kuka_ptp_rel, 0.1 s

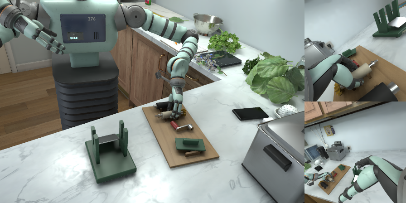R joints 54 53 -5 121 -121 94 -131, 427 -112 337, -17 80 -58, 98 16 -7, 81, tips 13 -10 103, 18 89 104, 3 90 105. L joints 23 73 -31 118 57 -49 70, 483 283 32, 16 -28 -95, -98 3 -17, 23, tips 13 -22 104, 18 -58 105, 3 -58 105. Torso joints 287. Base. Camera 1148 -101 621, -75 33 -58, 34 94 10

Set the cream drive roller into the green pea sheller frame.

L: GRIP(7.3)
L: SET_index({index_x -0.8, index_y 1.4, index_z -0.6})
